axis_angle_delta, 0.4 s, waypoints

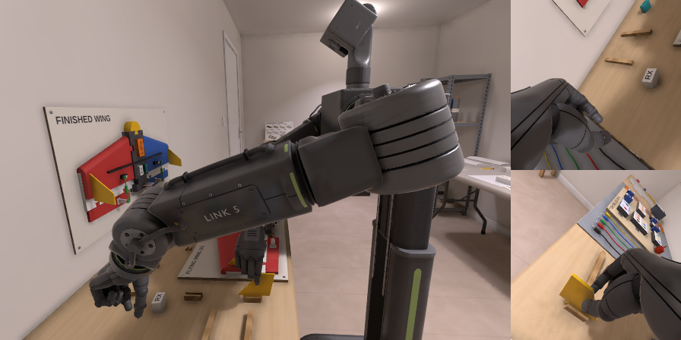R 331 279 62, 1 0 -100, 3 100 0, 2, tips 13 28 105, 13 50 106, 6 36 63, -8 33 55, -18 33 50. L 522 442 120, 0 0 -100, -91 42 0, 6, tips 13 -26 105, 13 -52 105, 6 -37 62, -8 -34 55, -18 -32 50. Base. Camera 286 770 426, 8 -97 -23, -100 -8 -3

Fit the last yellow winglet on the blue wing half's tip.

right position: 0.0 0.0 -0.8; rotation: 0.16 -0.98 0.09 0.1; gripper: 0.0; thumb: 0.0 0.6 0.0; index: 0.0 -0.8 0.0; middle: 0.0 0.0 -0.1; little: 0.0 0.0 -0.1
left position: 0.0 -0.1 0.0; rotation: 0.30 0.63 -0.72 0.3; gripper: 0.6; thumb: -0.1 0.0 0.0; index: 0.0 -0.1 0.0; middle: 0.0 0.0 0.0; ring: 0.0 0.0 0.0; little: 0.1 0.0 -0.1
base: 0.0 0.0 0.0
